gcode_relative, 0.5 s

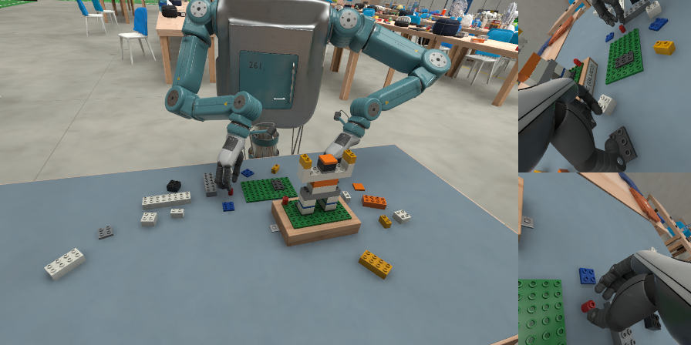R 480 -63 45, 0 0 -100, 92 -39 0, 25, tips 15 27 124, 24 66 126, 6 67 125. L 369 237 41, 0 0 -100, -79 61 0, 27, tips 16 -18 106, 16 -76 108, 7 -43 74. Base. Camera 1096 63 524, -82 -6 -57, -11 99 6

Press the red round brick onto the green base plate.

T1 G91 G1 X0.0 Y0.0 Z0.0 A0.0 B0.0 C0.0 S24.7
T2 G91 G1 X-3.1 Y12.7 Z-11.2 A0.0 B-0.1 C-5.8 S26.6
